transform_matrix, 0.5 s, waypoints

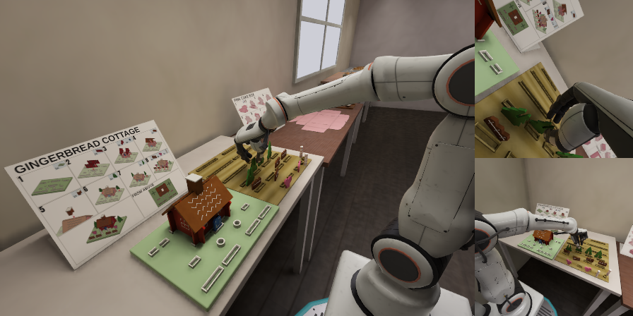R 582 -214 73, 6 -40 -91, 100 4 5, 22, tips 21 45 177, 33 88 178, 9 88 178, -14 57 94, -30 55 85. Base. Camera 177 470 482, 51 -73 -46, -83 -56 -5
matrix: -0.020 0.998 0.061 0.582 0.914 0.043 -0.405 -0.214 -0.406 0.048 -0.912 0.073; gripper: 0.022; thumb: 0.021 0.045 0.177; index: 0.033 0.088 0.178; middle: 0.009 0.088 0.178; ring: -0.014 0.057 0.094; little: -0.030 0.055 0.085
base: 0.000 0.000 0.000

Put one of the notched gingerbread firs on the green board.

matrix: -0.020 0.998 0.064 0.581 0.913 0.044 -0.405 -0.214 -0.407 0.050 -0.912 0.049; gripper: 0.008; thumb: 0.022 0.052 0.177; index: 0.033 0.079 0.179; middle: 0.009 0.081 0.178; little: -0.029 0.055 0.085
